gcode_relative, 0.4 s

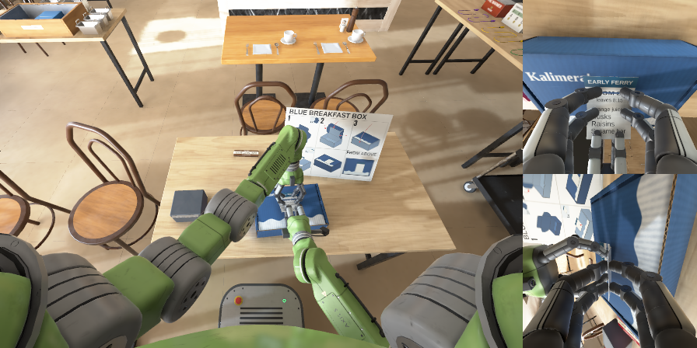R 398 -109 124, 82 6 -57, -57 -5 -82, 0, tips 19 -8 146, 18 6 146, -18 5 146, -18 -8 146. L 460 -105 105, -33 -4 -94, 10 -99 1, 24, tips 18 21 145, 18 -19 145, -18 -24 146, -18 25 147. Base. Head 0 57. Camera 100 0 828, 55 0 -84, 0 -100 0

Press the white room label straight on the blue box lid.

T1 G91 G1 X0.0 Y0.0 Z0.0 A0.0 B0.0 C0.0 S8.7
T1 M100 (thumb) 0.0 -8.3 0.5
T1 M100 (index) 0.0 8.8 0.5
T1 M100 (middle) 0.0 10.0 0.3
T1 M100 (ring) 0.0 -8.4 0.5
T2 G91 G1 X0.0 Y0.0 Z0.0 A0.0 B0.0 C0.0 S53.7
T2 M100 (thumb) 0.3 2.6 0.7
T2 M100 (index) 0.0 -5.5 0.5
T2 M100 (middle) 0.0 -0.3 -0.1
